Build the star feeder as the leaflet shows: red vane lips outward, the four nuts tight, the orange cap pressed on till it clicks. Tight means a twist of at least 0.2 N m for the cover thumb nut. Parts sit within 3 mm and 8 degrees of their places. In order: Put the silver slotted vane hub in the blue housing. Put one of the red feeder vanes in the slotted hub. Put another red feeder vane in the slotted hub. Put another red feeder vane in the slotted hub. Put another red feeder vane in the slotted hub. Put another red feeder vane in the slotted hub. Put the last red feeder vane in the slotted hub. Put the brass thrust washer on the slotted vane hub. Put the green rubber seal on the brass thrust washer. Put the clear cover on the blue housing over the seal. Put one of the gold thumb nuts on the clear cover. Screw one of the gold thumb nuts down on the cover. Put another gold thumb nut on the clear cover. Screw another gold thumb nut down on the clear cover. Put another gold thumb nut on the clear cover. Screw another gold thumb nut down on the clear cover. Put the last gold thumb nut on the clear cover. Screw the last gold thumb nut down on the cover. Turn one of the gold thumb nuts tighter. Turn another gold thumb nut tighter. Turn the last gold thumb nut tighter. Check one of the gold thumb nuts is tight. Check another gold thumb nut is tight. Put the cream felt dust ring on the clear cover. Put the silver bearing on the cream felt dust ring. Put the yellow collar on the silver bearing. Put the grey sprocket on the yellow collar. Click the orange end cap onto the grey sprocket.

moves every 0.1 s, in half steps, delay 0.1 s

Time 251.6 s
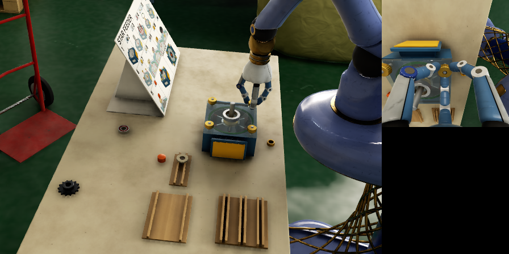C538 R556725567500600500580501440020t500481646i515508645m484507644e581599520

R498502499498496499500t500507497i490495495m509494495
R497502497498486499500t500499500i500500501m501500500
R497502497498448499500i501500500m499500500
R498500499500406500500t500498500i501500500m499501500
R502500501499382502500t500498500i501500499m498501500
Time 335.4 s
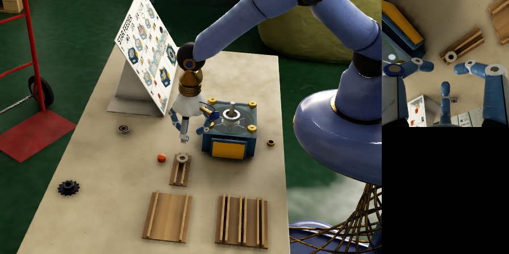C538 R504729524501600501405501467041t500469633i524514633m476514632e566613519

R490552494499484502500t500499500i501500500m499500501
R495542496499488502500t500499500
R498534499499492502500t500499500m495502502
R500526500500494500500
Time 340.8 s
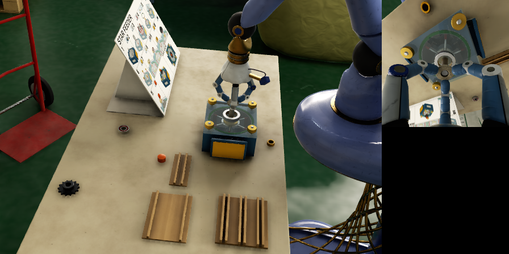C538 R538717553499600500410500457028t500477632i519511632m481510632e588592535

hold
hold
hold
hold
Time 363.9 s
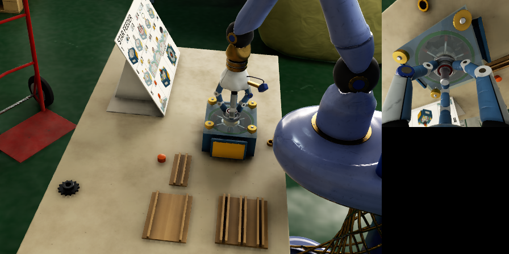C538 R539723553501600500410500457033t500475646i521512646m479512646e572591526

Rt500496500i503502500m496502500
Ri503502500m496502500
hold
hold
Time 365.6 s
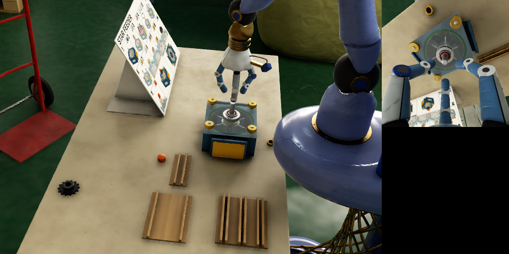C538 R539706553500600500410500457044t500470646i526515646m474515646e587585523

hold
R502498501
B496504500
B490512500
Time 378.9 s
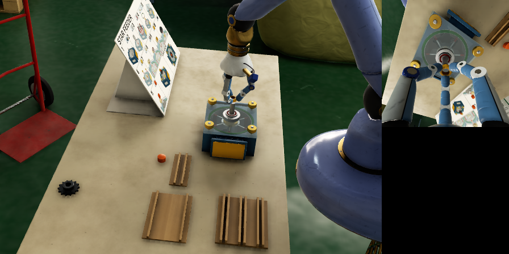C538 R539711553501600500400501508017t500485645i515508645m485509646e579595505

hold
R500502500
R503504500
R503508500
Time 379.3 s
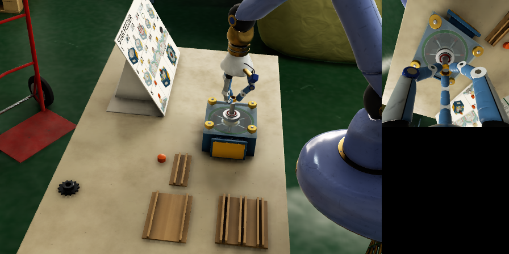C538 R539711553500600500400500508017t500485645i514509645m484509646e579595505

R500510500
R500512500
R500512500
R500512500
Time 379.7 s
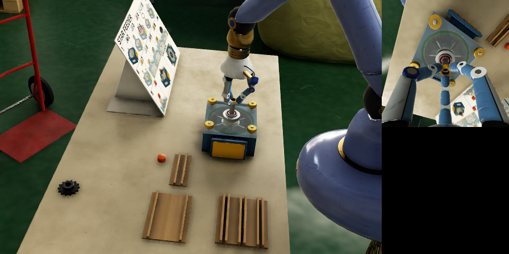C538 R539713553500600500400500508017t500485645i514509645m484509646e577596506

R500512500
R500512500
R500512500
R500510500
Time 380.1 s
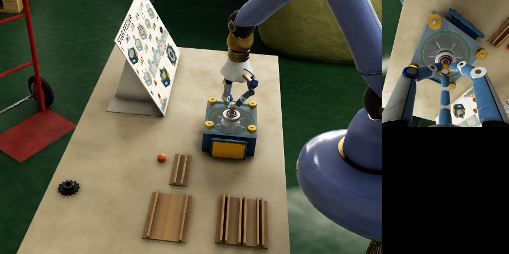C538 R539715553500600500400500508017t500484645i514509645m484508646e576597507

R500510500
R500512500
R500512500
R500512500
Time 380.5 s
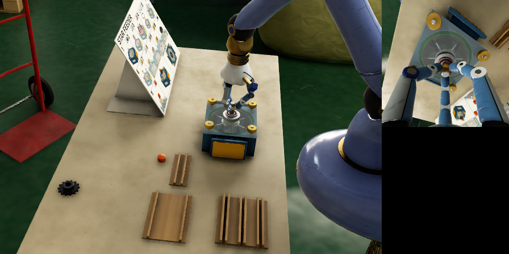C538 R539718553500600500400500508017t500484645i514509645m484508646e575598507

R500512500
R500512500
R500510500t500508497i489494495m514494493
R500510500
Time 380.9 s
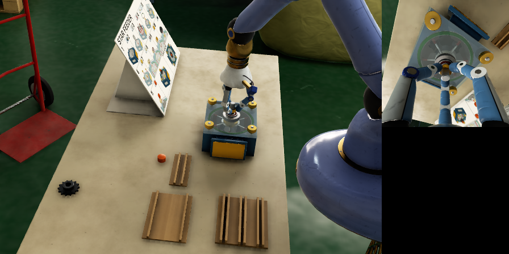C538 R539721553500600500400500508017t500484645i514509645m484508646e574599508

R500512500e490508499
R500512500e487508499
R498508499
R500500500
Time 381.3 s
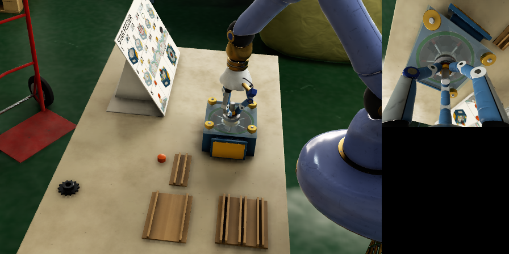C538 R539722553500600500400500508017t500484646i515508645m485509645e572600508

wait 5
Rt500504498i494497497m507496497
Rt500499500i499500500m501500500
Ri501500500m499500500
Rt500499500i501501500m499501500
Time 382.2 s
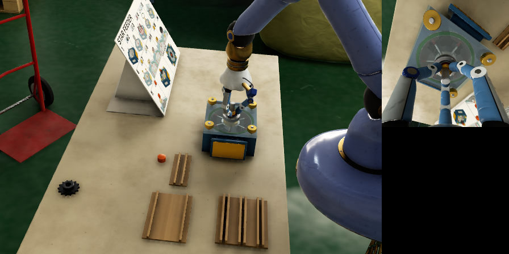C538 R539722553500600500400500508019t500483646i516509646m484509646e572600508

Rt500498500i502501500m498501500
Rt500497500i503502500m498502500
Rt500494500i505503500m494504500
Rm493504501
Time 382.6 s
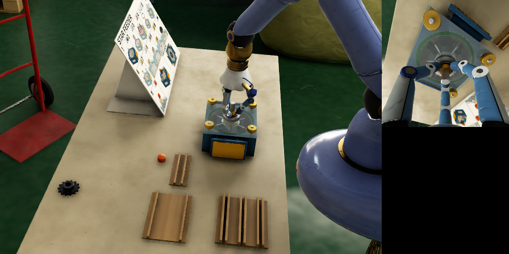C538 R539722553500600500400500508024t500480646i518510646m483510645e572600508

Rt500496500
Ri501501501m499500501
R500482500
R500454500
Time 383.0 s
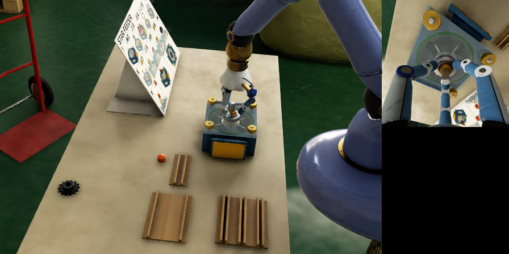C538 R539721553500600500400500508035t500475646i522512647m477513647e573599508

R500432500
R500422500m501500500
R500438500
R500468500
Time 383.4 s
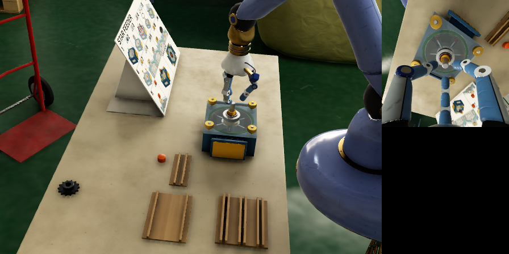C538 R539707553500600500400500508034t500475646i522512647m478513647e581593504

hold
hold
hold
B503500500
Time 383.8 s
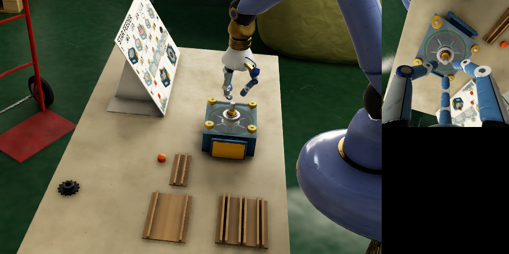C538 R539706553500600500400500508034t500475646i522512647m478513647e581593504

B511502500
B521504500
B528505500
B530504500
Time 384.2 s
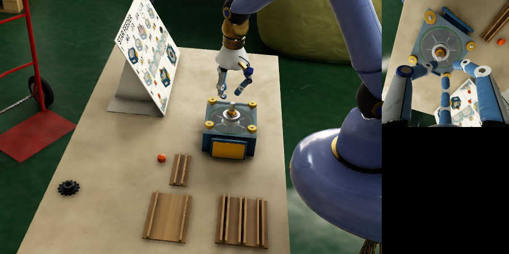C538 R533706554500600500400500508034t500475646i522512647m478513647e577593504

B527504500
B519503500
hold
hold
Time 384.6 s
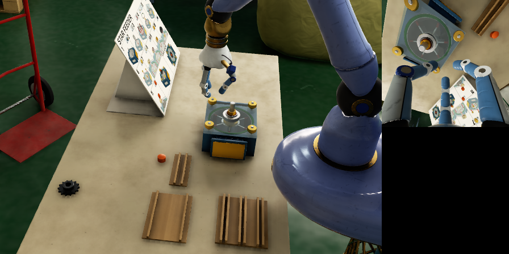C538 R523706555500600500400500508034t500475646i522512647m478513647e566593506

B501500500
B503500500
B504501500
B505501500
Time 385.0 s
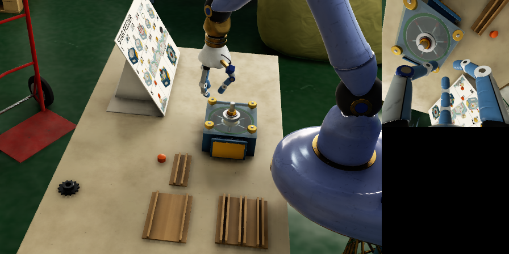C538 R523706555500600500400500508034t500475646i522512647m478513647e565593506

B506501500
B506501500
B507501500
B508501500
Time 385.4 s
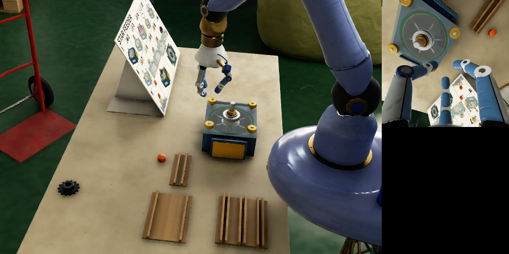C538 R520706556500600500400500508034t500475646i522512647m478513647e562593507

B509501500
B509502500
B510502500
B511502500
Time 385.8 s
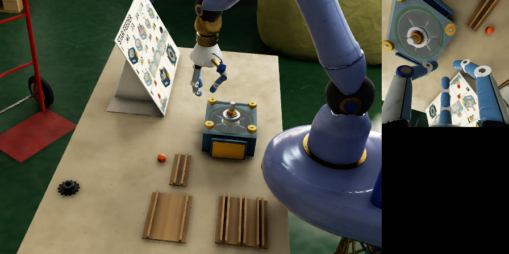C538 R517706556500600500400500508034t500475646i522512647m478513647e559593507

B511501500
B511501500
B511502500
B511502500
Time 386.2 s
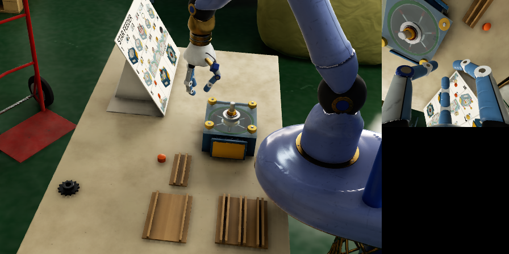C538 R512706557500600500400500508034t500475646i522512647m478513647e553593508

B511502500
B510501500
B510502500
B510502500
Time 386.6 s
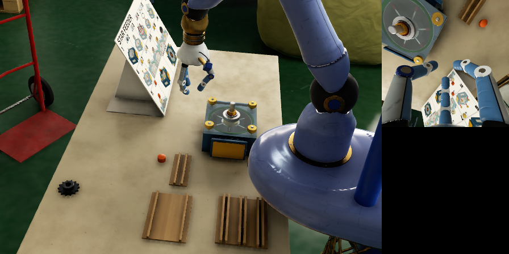C538 R508706558500600500400500508034t500475646i522512647m478513647e550593509

B510502500
B509501500
B508501500
B507501500
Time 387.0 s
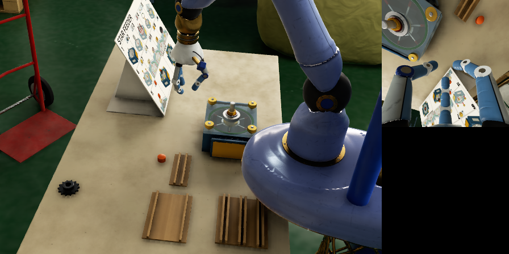C538 R504706558500600500400500508034t500475646i522512647m478513647e546593509

B506501500
B505501500
B505501500
hold
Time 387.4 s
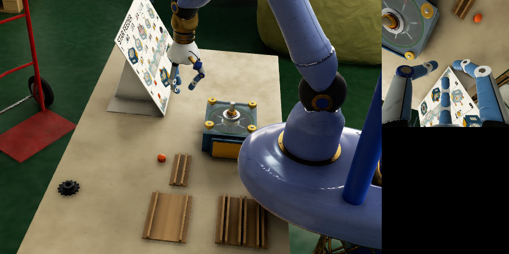C538 R501706559500600500400500508034t500475646i522512647m478513647e543593510

B502500500
hold
B501500500
B501500500
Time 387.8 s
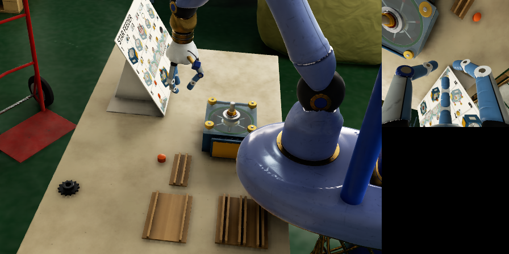C538 R500706559500600500400500508034t500475646i522512647m478513647e542593510

B502500500
B503500500
B504501500
B504501500
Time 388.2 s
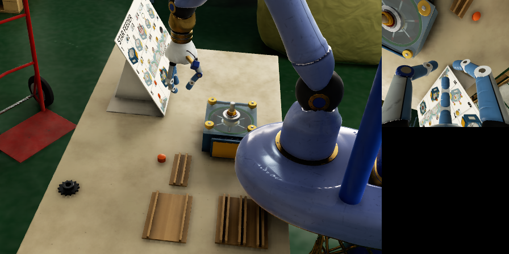C538 R499706559500600500400500508034t500475646i522512647m478513647e541593510

B505501500
B505501500
B505501500
B504500500
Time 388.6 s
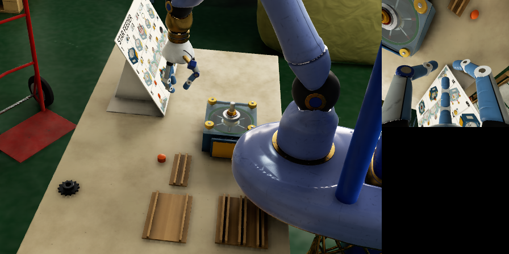C538 R497706559500600500400500508034t500475646i522512647m478513647e539593510

B504500500
B504501500
B503501500
B502500500
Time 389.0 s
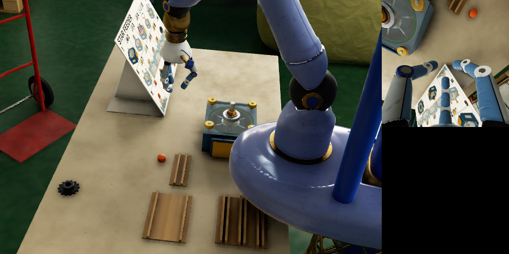C538 R496706560500600500400500508034t500475646i522512647m478513647e538593511

hold
hold
hold
hold
